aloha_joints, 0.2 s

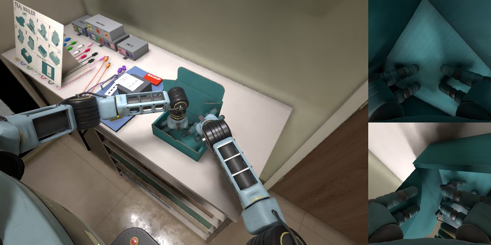R joints 62 18 -78 79 -133 45 74, 608 55 973, 53 47 -70, -85 26 -46, 36, tips 19 -26 111, 19 26 111, -19 26 111, -19 -25 110. L joints 55 19 -64 61 -125 84 -11, 554 146 866, 0 0 -100, 69 -72 0, 32, tips 19 24 109, 19 -24 109, -19 -24 109, -19 24 109. Torso joints 785. Base. Camera 177 -160 1591, 49 36 -80, 62 -78 3
[0.961, 0.338, -1.115, 1.064, -2.175, 1.471, -0.185, 0.29, 0.019, 0.024, 0.109, 0.019, -0.024, 0.109, -0.019, -0.024, 0.109, -0.019, 0.024, 0.109, 1.085, 0.312, -1.359, 1.371, -2.326, 0.782, 1.285, 0.33, 0.019, -0.026, 0.111, 0.019, 0.026, 0.111, -0.019, 0.026, 0.111, -0.019, -0.025, 0.110, 0.785, 0.000, 0.000, 0.000]

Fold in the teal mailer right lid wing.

[0.955, 0.324, -1.122, 1.030, -2.180, 1.453, -0.197, 0.32, 0.019, 0.028, 0.111, 0.019, -0.025, 0.111, -0.019, -0.025, 0.112, -0.019, 0.024, 0.111, 1.089, 0.310, -1.355, 1.368, -2.309, 0.790, 1.276, 0.33, 0.019, -0.026, 0.111, 0.019, 0.027, 0.111, -0.019, 0.027, 0.111, -0.019, -0.026, 0.111, 0.784, 0.000, 0.000, 0.000]
